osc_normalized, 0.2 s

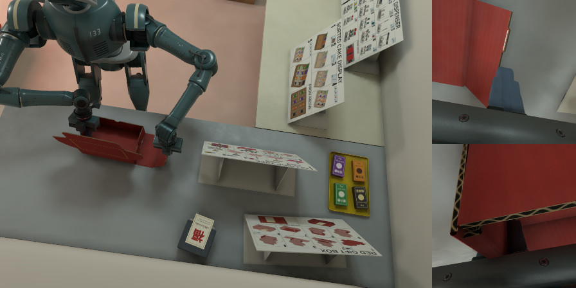R 431 -23 20, 49 -10 -87, 21 98 0, 9. L 493 339 63, 0 1 -100, 21 98 1, 0. Base. Camera 927 427 1313, -35 8 -93, 2 100 8

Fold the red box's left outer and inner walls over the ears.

[0.000, 0.000, 0.000, 0.000, 0.000, 0.000, 0.84, 0.017, 0.085, -0.016, 0.000, 0.000, 0.000, 1.00, 0.000, 0.000, 0.000]
